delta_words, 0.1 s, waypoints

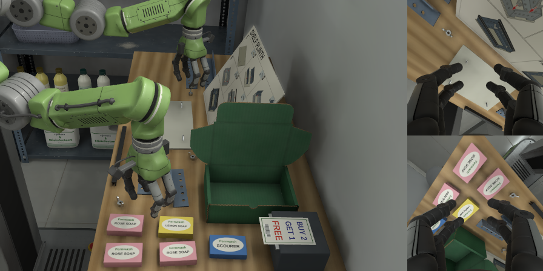R -78 669 635, 0 100 0, -71 0 70, 53, tips 18 -40 147, 18 29 147, -18 29 147, -18 -29 147. L -2 666 1160, 0 100 -1, 66 0 -75, 53, tips 18 39 147, 18 -30 147, -18 -30 147, -18 29 147. Base. Camera 791, 4 61 79, 100 -6 0

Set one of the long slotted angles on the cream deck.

R right 13 down 4 away 33 ccw 15 close 20t500515500i500494500m500494500r500506500 L right 5 down 5 away 67 tipaway 1 ccw 12 close 20t500485500i500506500m500506500r500494500 B500500500
